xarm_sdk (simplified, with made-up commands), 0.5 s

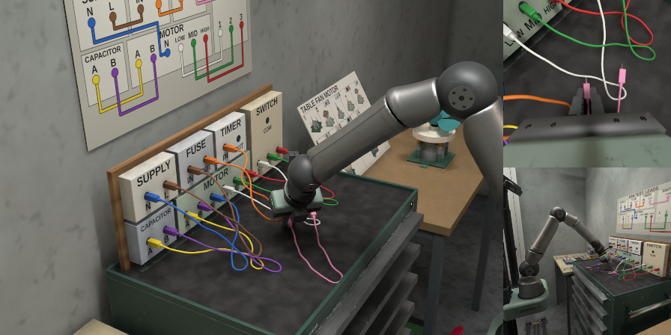R 618 -46 981, 41 -40 -82, -70 -71 0, 12. Camera -7 1069 1732, 49 -76 -43, -85 -53 -3
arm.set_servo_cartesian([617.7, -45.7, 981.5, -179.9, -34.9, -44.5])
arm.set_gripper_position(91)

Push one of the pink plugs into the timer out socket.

arm.set_servo_cartesian([599.6, -27.2, 1050.1, -179.8, -35.2, -32.8])
arm.set_gripper_position(1)
